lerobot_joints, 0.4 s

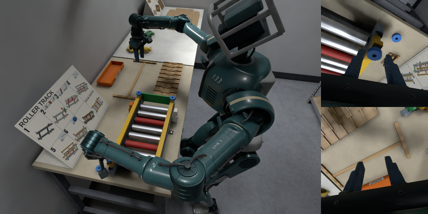R joints 99 63 -82 97 -84 105 -117, 453 -344 230, 0 0 -100, 47 88 0, 42. L joints 98 48 -103 78 114 -75 118, 543 245 134, 1 -33 -94, 100 3 0, 41. Torso joints 378. Base. Camera 338 681 843, 0 -71 -70, -100 0 0
{"right_j1.pos": 98.7, "right_j2.pos": 63.0, "right_j3.pos": -82.3, "right_j4.pos": 97.5, "right_j5.pos": -83.7, "right_j6.pos": 105.0, "right_j7.pos": -116.6, "right_grip.pos": 38, "left_j1.pos": 97.6, "left_j2.pos": 47.6, "left_j3.pos": -102.6, "left_j4.pos": 78.3, "left_j5.pos": 113.7, "left_j6.pos": -74.5, "left_j7.pos": 118.1, "left_grip.pos": 37, "t1.pos": 378.0, "forward.pos": 0.0, "left.pos": 0.0, "turn_left.pos": 0.0}

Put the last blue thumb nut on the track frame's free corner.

{"right_j1.pos": 98.7, "right_j2.pos": 63.0, "right_j3.pos": -82.3, "right_j4.pos": 97.5, "right_j5.pos": -83.8, "right_j6.pos": 105.0, "right_j7.pos": -116.6, "right_grip.pos": 38, "left_j1.pos": 98.4, "left_j2.pos": 43.3, "left_j3.pos": -99.3, "left_j4.pos": 73.6, "left_j5.pos": 110.3, "left_j6.pos": -80.7, "left_j7.pos": 87.6, "left_grip.pos": 39, "t1.pos": 378.1, "forward.pos": -0.2, "left.pos": -0.1, "turn_left.pos": 0.0}
